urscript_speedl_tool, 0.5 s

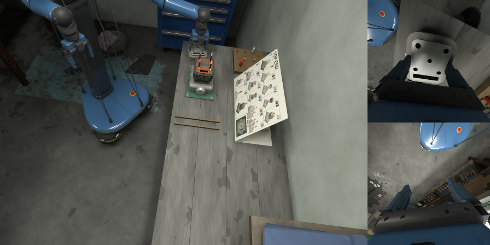R -428 853 842, 8 99 -6, 62 0 79, 94. L 167 995 1135, 0 100 0, 100 0 8, 86. Base. Camera 1046, 7 86 51, 100 -8 0

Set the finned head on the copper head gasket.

speedl(in_tool([0.000, 0.000, 0.000, 0.00, 0.00, 0.00]), a=5) # right
rq_move(0) # right
speedl(in_tool([-0.048, 0.024, -0.181, 0.00, 0.00, 0.04]), a=5) # left
rq_move(48) # left
set_base([0.000, 0.000, 0.000])
